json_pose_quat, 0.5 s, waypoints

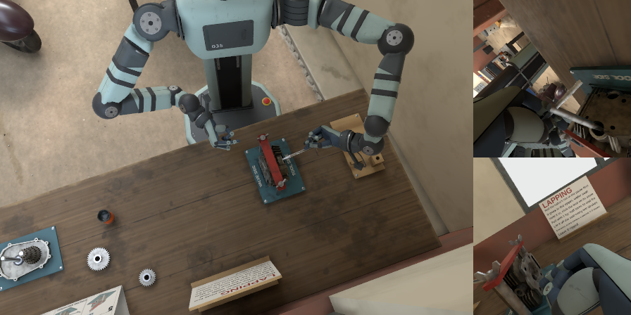R 380 -14 100, 28 94 -17, 96 -29 -2, 0, tips 17 37 67, 15 40 104, 5 37 62, -8 34 55. L 442 197 142, 18 -94 -29, 91 4 42, 0, tips 13 -51 97, 19 -37 103, 3 -27 96, -9 -37 47. Base. Camera 834 -45 1335, -31 2 -95, 13 99 -2
{"right": {"position": [0.380, -0.014, 0.100], "rotation": [0.390, -0.616, -0.453, -0.513], "gripper": 0.000, "thumb": [0.017, 0.037, 0.067], "index": [0.015, 0.040, 0.104], "middle": [0.005, 0.037, 0.062], "ring": [-0.008, 0.034, 0.055]}, "left": {"position": [0.442, 0.197, 0.142], "rotation": [0.533, 0.638, 0.487, -0.266], "gripper": 0.000, "thumb": [0.013, -0.051, 0.097], "index": [0.019, -0.037, 0.103], "middle": [0.003, -0.027, 0.096], "ring": [-0.009, -0.037, 0.047]}, "base": [0.000, 0.000, 0.000]}

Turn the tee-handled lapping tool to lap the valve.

{"right": {"position": [0.378, -0.014, 0.101], "rotation": [0.389, -0.616, -0.453, -0.514], "thumb": [0.018, 0.037, 0.068]}, "left": {"position": [0.426, 0.206, 0.125], "rotation": [0.588, 0.803, 0.054, 0.079], "thumb": [0.019, -0.074, 0.078], "index": [0.014, -0.021, 0.093], "middle": [0.003, -0.022, 0.092], "ring": [-0.009, -0.036, 0.047]}}
